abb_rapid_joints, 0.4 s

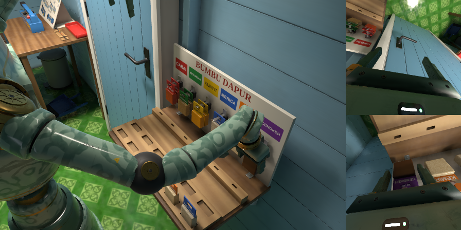R joints 61 44 -39 58 83 -93 29, 617 -463 122, 32 -1 -95, 0 100 -1, 71. L joints 131 25 -103 79 150 -122 102, 522 164 445, 18 14 -97, -16 98 11, 110. Torso joints 381. Base. Camera 98 -777 780, 44 63 -64, 82 -57 0
T_ROB_R: MoveAbsJ [60.6,43.6,-39.5,57.7,82.9,-92.6,28.8], vmax, fine, tool0;
T_ROB_R: g_MoveTo 71.3;
T_ROB_L: MoveAbsJ [131.1,24.6,-103.5,79.3,150.2,-122.1,101.9], vmax, fine, tool0;
T_ROB_L: g_MoveTo 110.0;
Set_torso [381.4];
Set_base [0.0,0.0,0.0];

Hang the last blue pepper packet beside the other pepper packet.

T_ROB_R: MoveAbsJ [56.4,48.0,-38.7,66.1,85.0,-93.7,32.8], vmax, fine, tool0;
T_ROB_L: MoveAbsJ [131.2,24.6,-103.5,79.4,150.3,-122.1,102.0], vmax, fine, tool0;
Set_base [0.2,0.0,0.0];
